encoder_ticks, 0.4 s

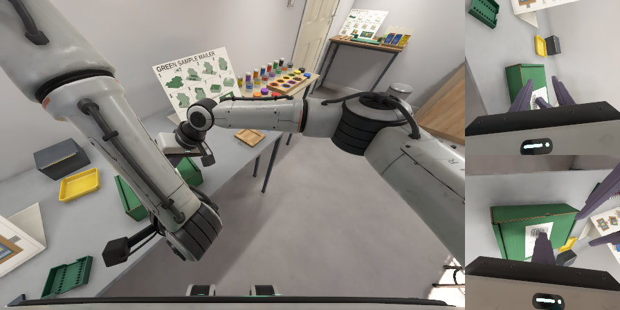R joints 88 0 -97 76 103 -48 38, 439 216 90, -4 59 -80, -52 67 52, 0. L joints 122 -5 -132 136 89 -99 85, 350 240 145, 52 73 -46, 37 29 88, 50. Torso joints 307. Base. Head 0 48. Camera 148 -1 494, 67 0 -74, 0 -100 0
3047,2048,942,2915,3224,1502,2480,0,3441,1996,543,3592,3058,916,3016,50,307,0,0,2048,2048,2593

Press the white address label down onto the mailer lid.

3073,2077,967,2940,3239,1467,2480,0,3460,2010,554,3598,3066,913,2999,50,307,0,0,2048,2048,2593
